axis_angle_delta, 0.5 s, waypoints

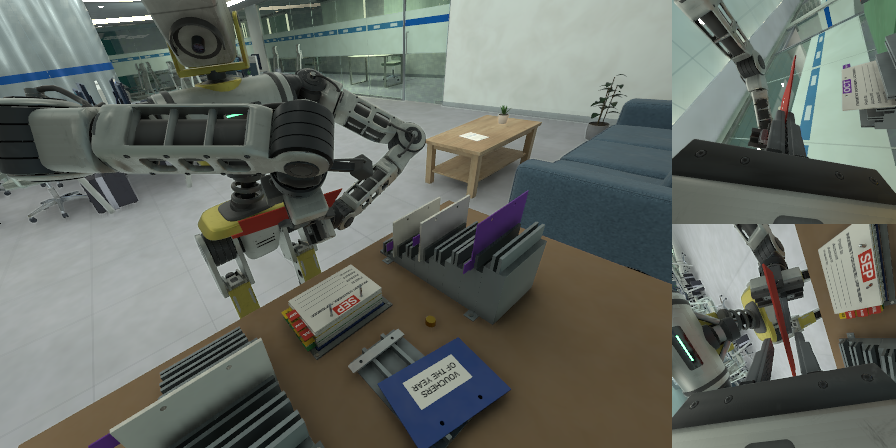R 385 -37 312, -69 18 -70, 68 -14 -72, 30. L 322 -31 250, 33 -83 45, 67 -13 -73, 1. Base. Camera 795 -216 544, -71 45 -54, 59 80 -11

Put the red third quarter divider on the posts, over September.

right position: -0.3 0.6 -1.9; rotation: 0.50 -0.83 -0.23 3.4; gripper: 2.7
left position: -2.0 1.6 -5.4; rotation: 0.08 0.95 0.31 15.8; gripper: 0.0
base: 0.0 0.0 0.0
